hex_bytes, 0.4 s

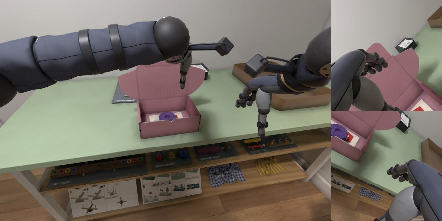R 219 262 330, 0 100 0, -5 0 100, 96, tips 15 -12 123, 21 106 124, 4 106 125, -13 107 122, -28 104 102. L 59 206 483, 10 91 40, -17 41 -90, 86, tips 15 4 124, 21 -97 125, 4 -97 125, -13 -98 122, -28 -97 106. Base. Head -3 36. Camera 1268, 0 59 80, 100 0 0

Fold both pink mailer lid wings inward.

7F87F88028008008000008008008008008008008008008008008008008008008008097FC80680080080019A80080080080080080080080080080080080080080080080080091B800800
